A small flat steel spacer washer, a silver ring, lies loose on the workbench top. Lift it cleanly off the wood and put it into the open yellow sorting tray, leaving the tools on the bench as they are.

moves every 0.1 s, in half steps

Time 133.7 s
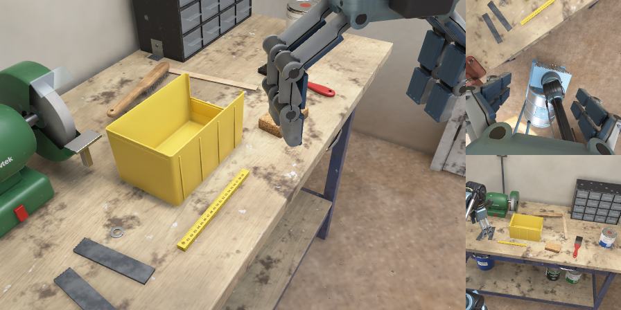C541 R524554321500600500597500526120

R501498497
R489504502500502500500
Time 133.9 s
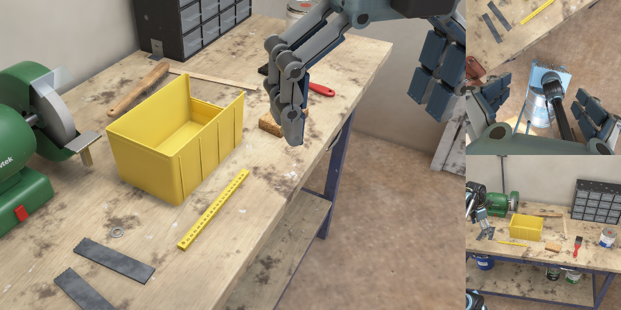C541 R524554321500600500597501526120

R475512509500506500500
R456524520500510500500
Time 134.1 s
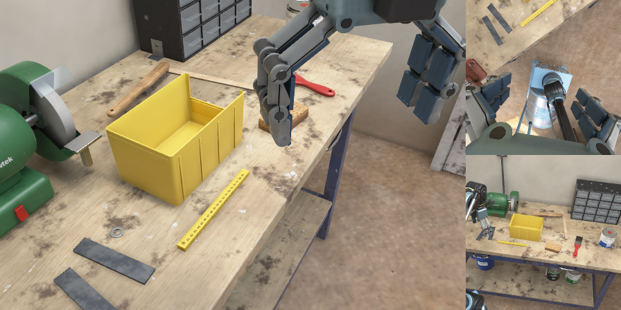C541 R521556323500600499597500523120

R439534528500514500487
R426542537500516500500
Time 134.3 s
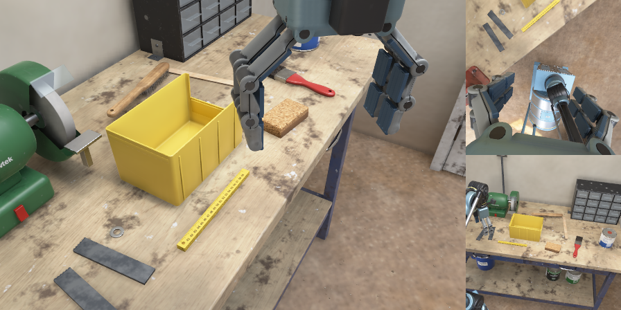C541 R515560326500600499598500518108

R419548541500516500484
R416552544501516502500
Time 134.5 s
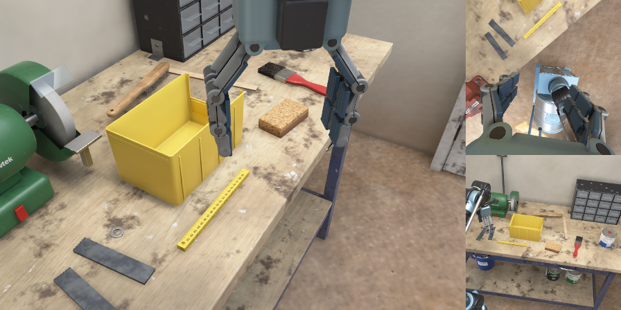C541 R506565331500600499599500513096

R414554545501516502488
R416554544501516502500
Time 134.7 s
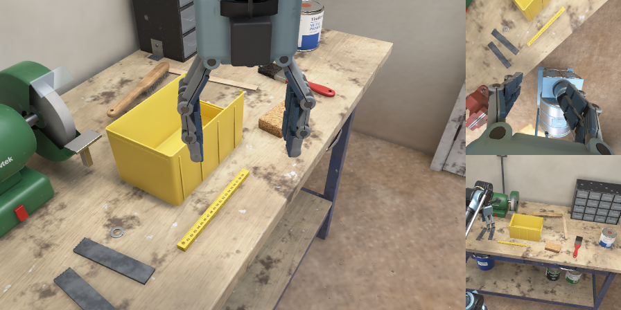C541 R498570336500600500600500507087

R416554544500518500488
R418556543500518500500
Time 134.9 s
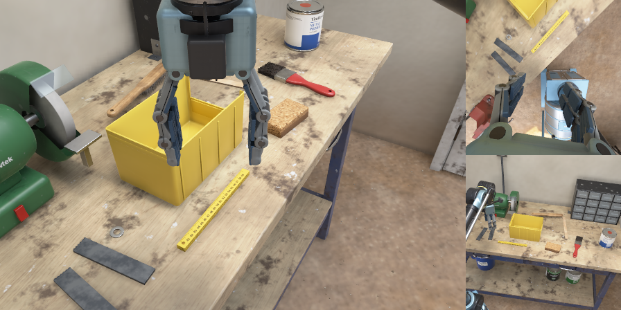C541 R489576340501600499600500500076

R416558544501518502488
R421560543501518502500
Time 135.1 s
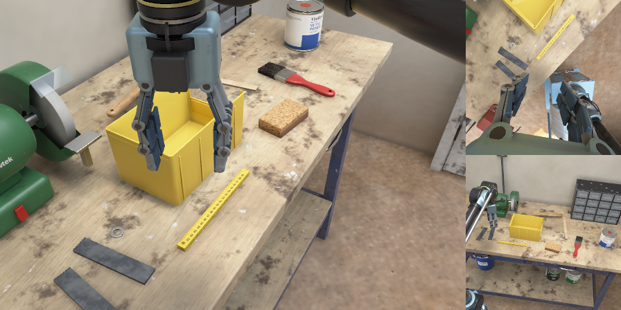C541 R481583345500600500600500494065

R422562542501518502488
R424564541501518502500
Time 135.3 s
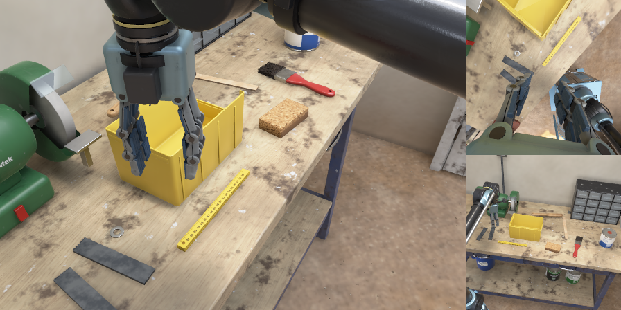C541 R473589350500600500599500488055

R424566538501516502488
R426570537501516502500
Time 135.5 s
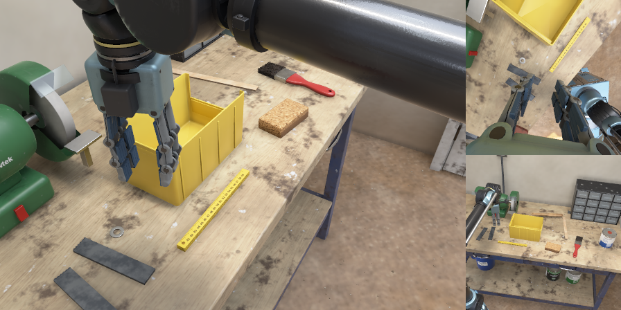C541 R465596354500600500598500482044

R429576538500516500493
R434580534500514500500
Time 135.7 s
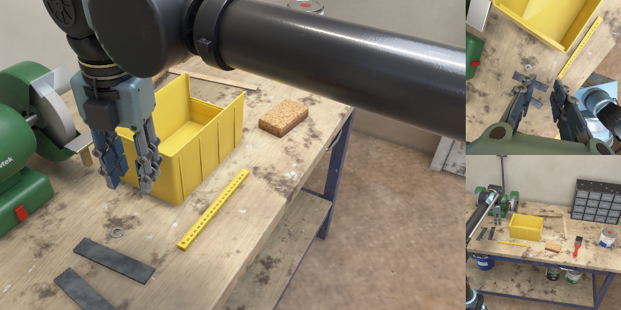C541 R458605358501600500597499476038

R442584531501512502500
R453582524501508502500
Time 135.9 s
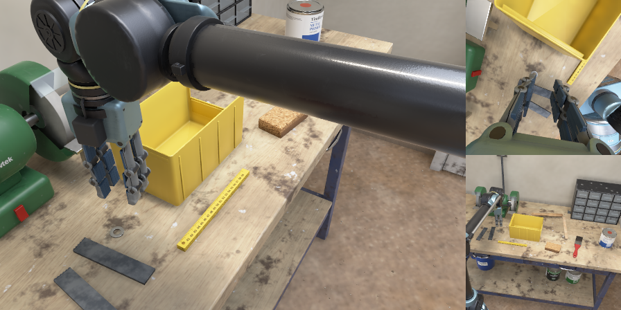C541 R453614361500600500596500473038

R466578518501506502500
R478566510
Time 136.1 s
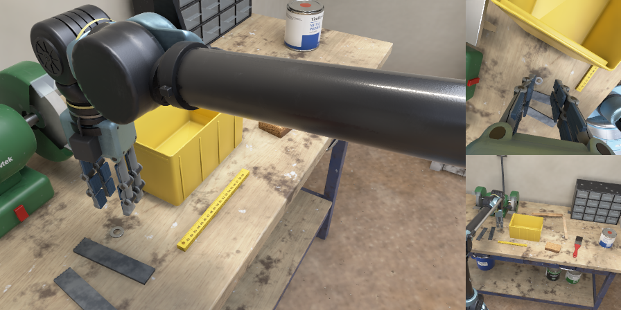C541 R449622363500600500596500471038

R489550505
R496530501
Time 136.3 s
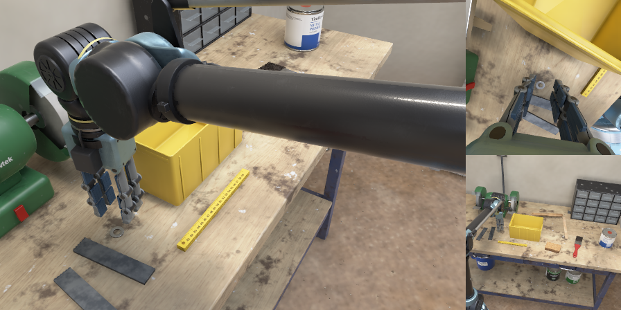C541 R448627364500600500596500471038

R499512498
hold
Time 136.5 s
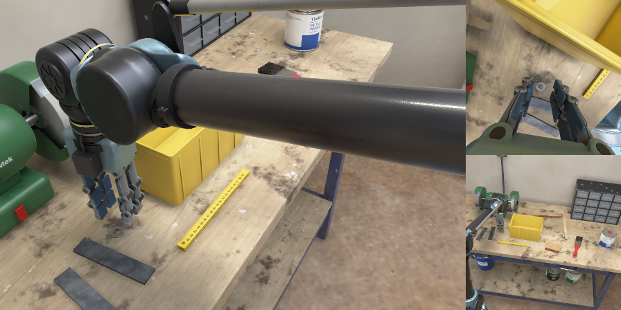C541 R448628364500600500596500471038

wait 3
R501496497
R501496494
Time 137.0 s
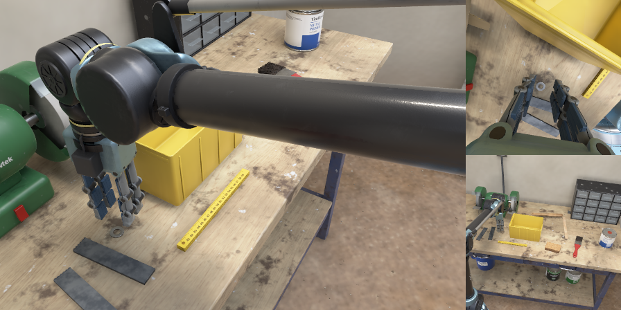C541 R448627363500600500596500471038

hold
R501496497
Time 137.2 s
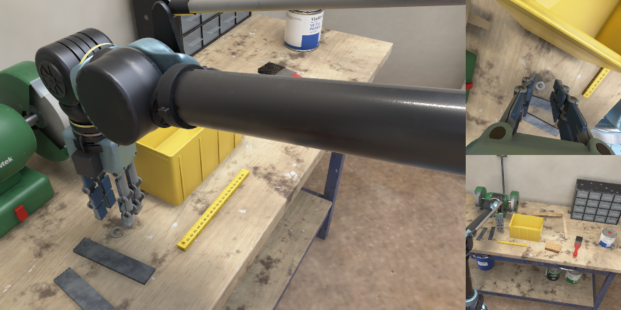C541 R449627363500600500596500471038

hold
hold
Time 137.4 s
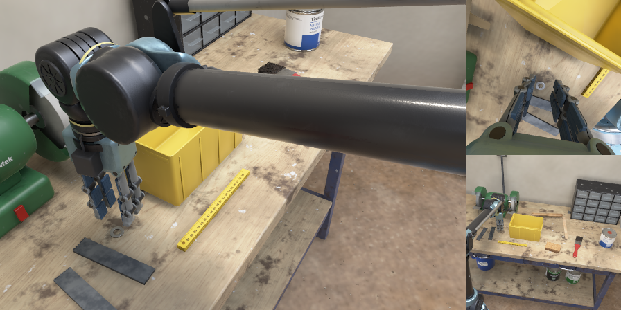C541 R448627363500600500596500471038

R497518499
R493538500
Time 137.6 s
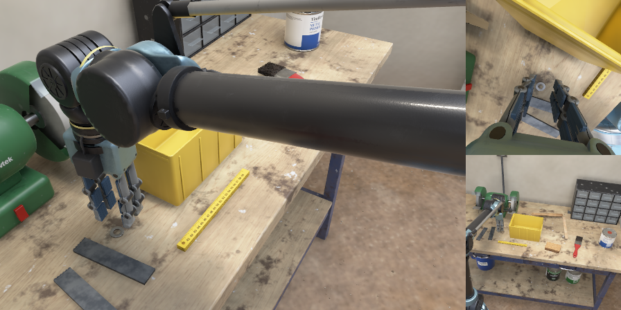C541 R448630363500600500596500471038

R493542500
R496532498499500498500
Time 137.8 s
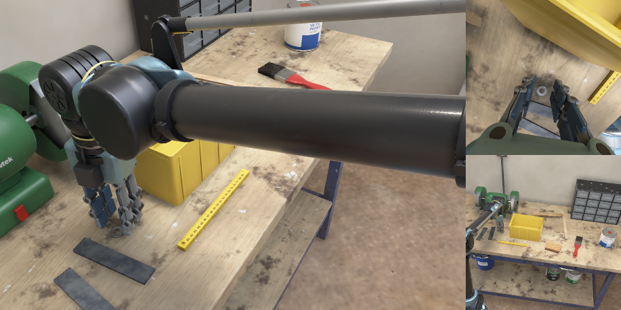C541 R447634364500600500596500471038

R499522498
R499518498
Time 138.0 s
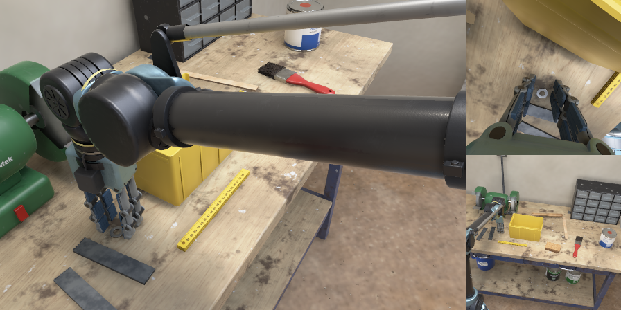C541 R447636364500600500596500471038

R502510499
R502512499500500500490
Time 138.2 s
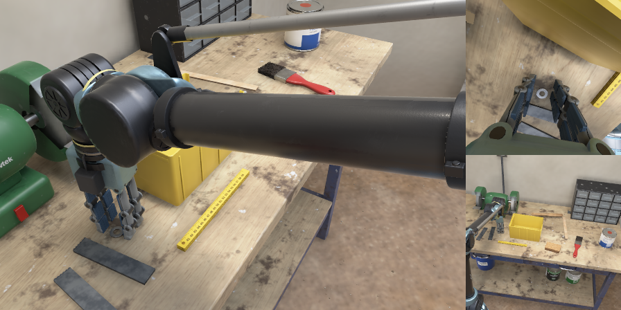C541 R447636364500600500596500471039

hold
hold
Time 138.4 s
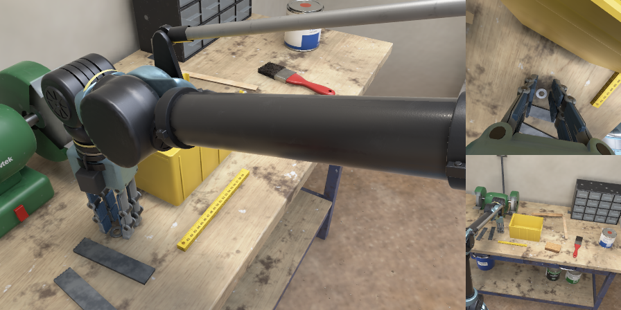C541 R448636364500600500596500471030

R499514498
R499512498500500500492
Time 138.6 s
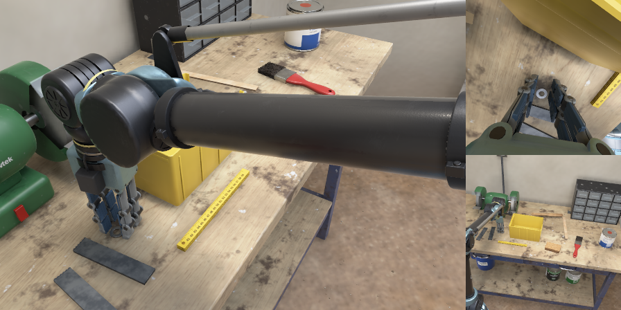C541 R447636364500600500596500471028

hold
hold
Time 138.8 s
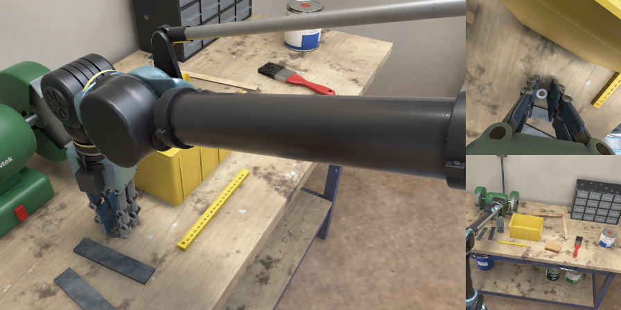C541 R447636364500600500596500471024

R501512497
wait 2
R501498497
R501482497
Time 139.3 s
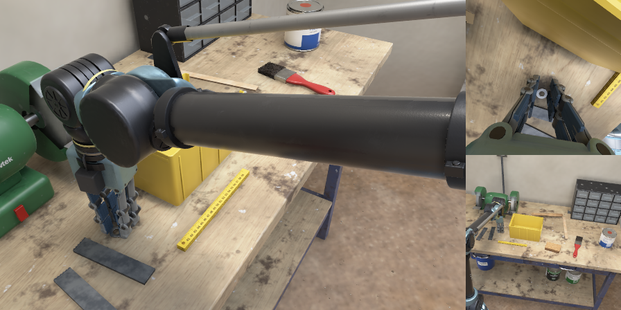C541 R447636364500600500596500471024

R501452497
R502426499
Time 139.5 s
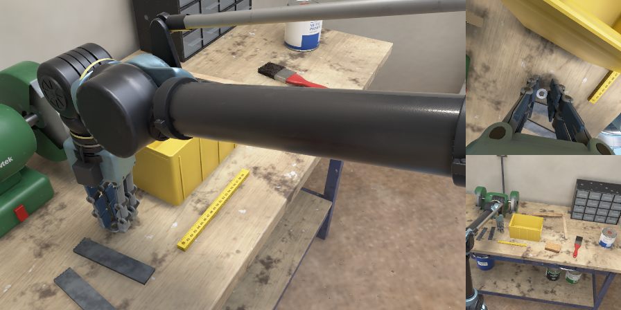C541 R447631364500600500596500471024

R503404501
R503390505
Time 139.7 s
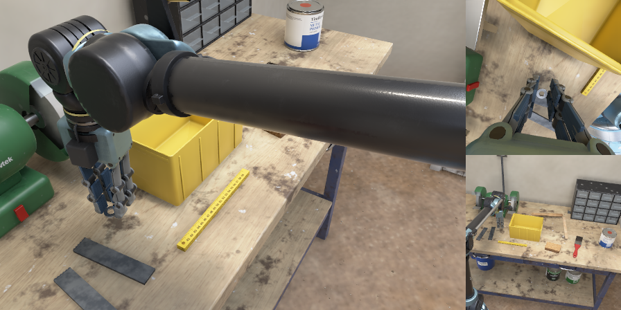C541 R448621364500600500596500471024

R508382512
R514386524
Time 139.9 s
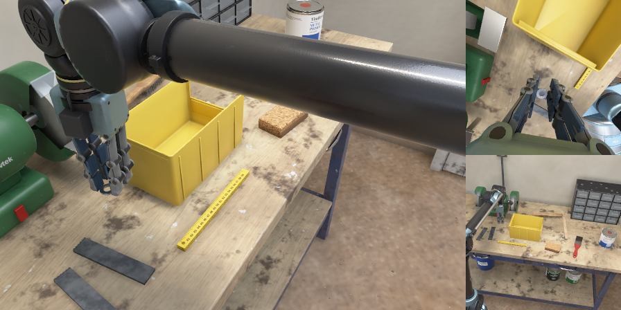C541 R448609366500600499596500471024

R524402544
R533420564
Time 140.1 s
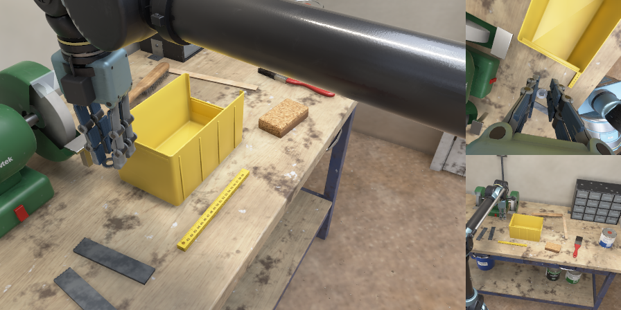C541 R451600371500600499596500471024

R542444585
R547466596
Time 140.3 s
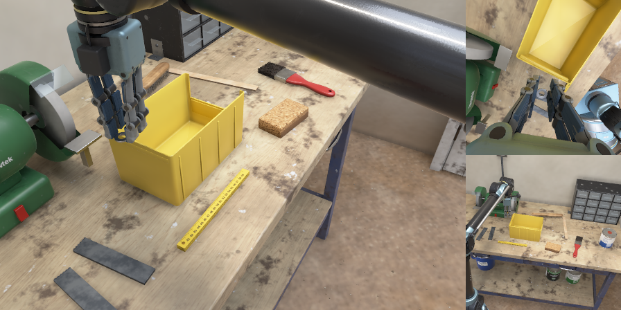C541 R455595380500600499596500471024

R551486603
R553496602
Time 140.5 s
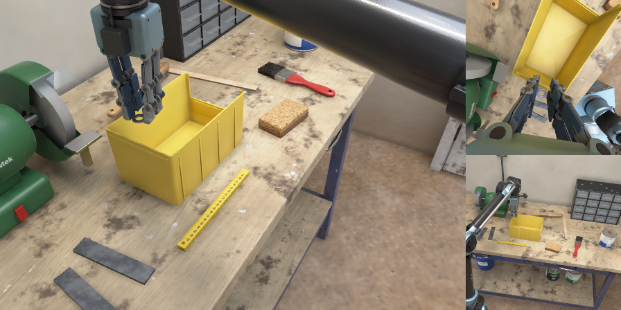C541 R460594391500600499596500471024

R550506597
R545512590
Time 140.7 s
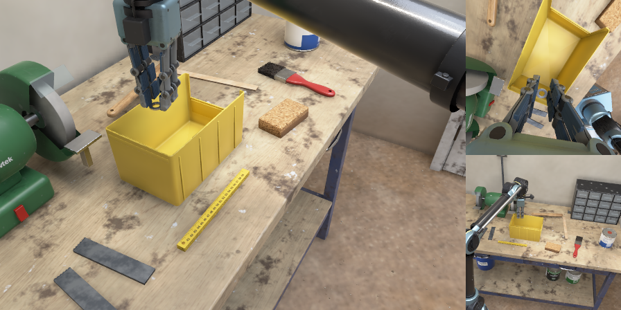C541 R465595400500600499596500471023

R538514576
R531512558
